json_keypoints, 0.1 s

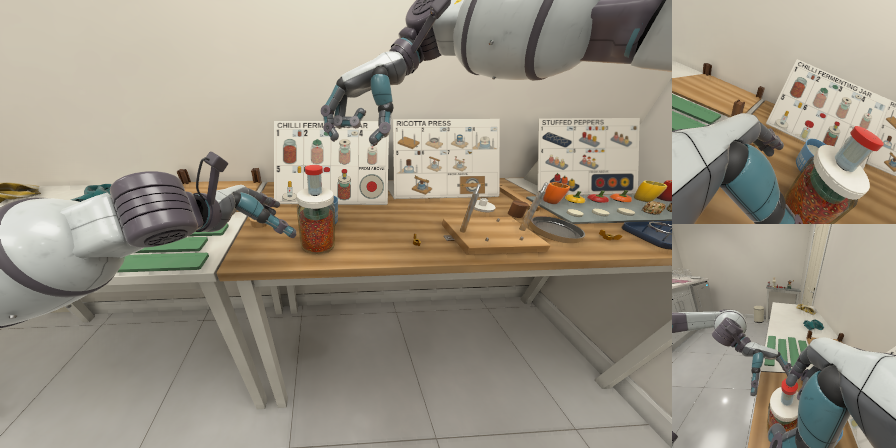R 743 106 288, -42 3 -91, 0 100 4, 39, tips 22 17 145, 22 99 146, 9 54 93. L 680 267 111, 52 -60 -61, -74 -67 3, 119, tips 21 13 152, 30 -129 154, 6 -129 155. Camera 266 23 381, 82 21 -53, 25 -97 0
{"right": {"points": [793.3, 102.3, 396.4, 742.9, 76.8, 286.5, 742.7, 136.0, 288.8], "thumb": [22.1, 17.2, 145.1], "index": [22.1, 99.3, 146.2], "middle": [8.6, 54.4, 92.8]}, "left": {"points": [617.4, 338.6, 183.9, 628.6, 220.2, 112.6, 731.4, 313.6, 108.9], "thumb": [21.4, 13.0, 152.1], "index": [30.0, -128.9, 153.8], "middle": [5.7, -128.9, 154.8]}}

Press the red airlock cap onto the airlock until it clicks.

{"right": {"points": [804.4, 80.0, 386.7, 741.2, 56.0, 283.2, 745.7, 115.3, 283.8], "thumb": [21.6, 16.9, 144.5], "index": [21.7, 99.4, 146.2], "middle": [8.6, 53.9, 92.6]}, "left": {"points": [617.2, 328.7, 199.5, 628.6, 214.8, 121.3, 729.7, 310.2, 120.6], "thumb": [21.4, 13.1, 152.3], "index": [29.9, -129.2, 154.3], "middle": [5.7, -129.1, 154.7]}}
